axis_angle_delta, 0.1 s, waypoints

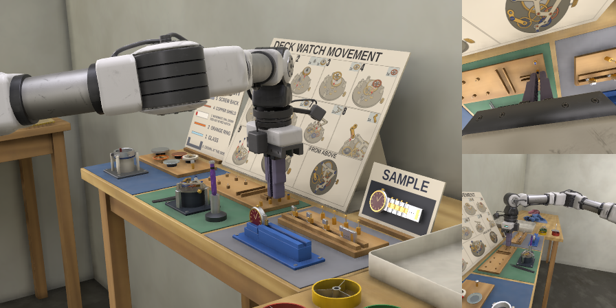R 794 120 873, 0 0 -100, 26 -97 0, 6. Base. Camera 369 -1132 1281, 26 93 -25, 96 -28 -5

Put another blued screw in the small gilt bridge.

position: 0.0 0.2 -0.2; rotation: -0.01 -0.02 -1.00 1.0; gripper: 0.8
base: 0.0 0.0 0.0
